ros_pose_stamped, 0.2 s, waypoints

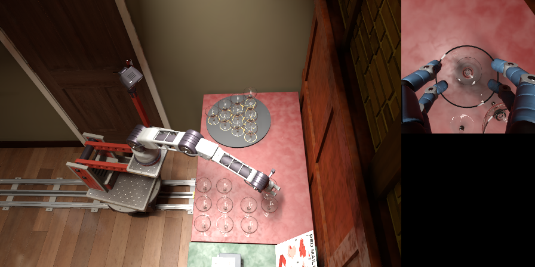R 1077 -65 100, 15 34 -93, 91 -41 0, 75, tips 18 -48 147, 18 43 146, -18 40 146, -18 -43 146. Base. Camera 1168 -876 1852, -27 50 -82, 95 28 -13
pose: {position: {x: 1.0768, y: -0.0650, z: 0.1002}, orientation: {x: -0.823, y: -0.535, z: -0.159, w: 0.104}}
gripper: {position: 0.0747}
thumb: {thumb_x: 0.0184, thumb_y: -0.0480, thumb_z: 0.1468}
index: {index_x: 0.0184, index_y: 0.0427, index_z: 0.1465}
middle: {middle_x: -0.0184, middle_y: 0.0404, middle_z: 0.1463}
ring: {ring_x: -0.0184, ring_y: -0.0427, ring_z: 0.1464}
base: {forward: 0.0000, left: 0.0000, turn_left: 0.000}

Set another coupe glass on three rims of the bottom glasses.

pose: {position: {x: 1.0768, y: -0.0650, z: 0.1062}, orientation: {x: -0.823, y: -0.535, z: -0.159, w: 0.104}}
gripper: {position: 0.0597}
thumb: {thumb_x: 0.0183, thumb_y: -0.0388, thumb_z: 0.1468}
index: {index_x: 0.0184, index_y: 0.0254, index_z: 0.1444}
middle: {middle_x: -0.0184, middle_y: 0.0242, middle_z: 0.1437}
ring: {ring_x: -0.0184, ring_y: -0.0251, ring_z: 0.1444}
